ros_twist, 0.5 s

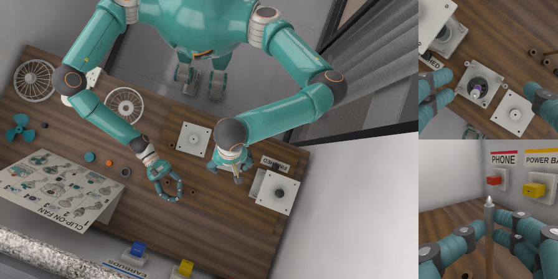R 697 50 141, 68 73 -7, 73 -68 1, 5, tips 0 -10 145, 12 13 146, -12 11 147. L 554 205 315, 31 14 -94, 40 -91 0, 71, tips 0 45 146, 12 -44 147, -12 -43 146. Base. Camera 542 138 1086, -7 -1 -100, -20 98 0

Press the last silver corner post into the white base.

right_twist: {linear: {x: -0.141, y: 0.067, z: 0.066}, angular: {x: 0.00, y: 0.00, z: 0.00}}
right_gripper: {position: 0.000}
right_thumb: {thumb_x: 0.000, thumb_y: 0.000, thumb_z: 0.000}
right_index: {index_x: 0.000, index_y: 0.000, index_z: 0.000}
right_middle: {middle_x: 0.000, middle_y: 0.000, middle_z: 0.000}
left_twist: {linear: {x: 0.000, y: 0.000, z: 0.000}, angular: {x: 0.00, y: 0.00, z: 0.00}}
left_gripper: {position: 0.072}
left_thumb: {thumb_x: 0.000, thumb_y: 0.000, thumb_z: 0.000}
left_index: {index_x: 0.000, index_y: 0.000, index_z: 0.000}
left_middle: {middle_x: 0.000, middle_y: 0.000, middle_z: 0.000}
cmd_vel: {linear: {x: 0.000, y: 0.000}, angular: {z: 0.000}}
